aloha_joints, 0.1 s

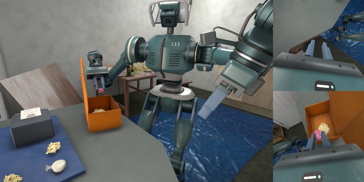R joints 5 43 13 135 -104 88 -15, 390 -227 127, 46 57 -68, 77 -63 0, 21. L joints 89 35 -59 47 -85 107 -77, 593 280 208, -2 -44 -90, -100 6 0, 26. Torso joints 317. Base. Camera 956 300 358, -83 -47 -31, -49 87 1
[1.546, 0.605, -1.027, 0.821, -1.492, 1.859, -1.336, 0.24, 0.089, 0.747, 0.222, 2.354, -1.808, 1.538, -0.258, 0.19, 0.317, 0.000, 0.000, 0.000]

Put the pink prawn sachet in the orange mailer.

[1.552, 0.606, -1.030, 0.802, -1.500, 1.854, -1.346, 0.24, 0.112, 0.739, 0.188, 2.343, -1.823, 1.525, -0.258, 0.19, 0.317, 0.000, 0.000, 0.000]
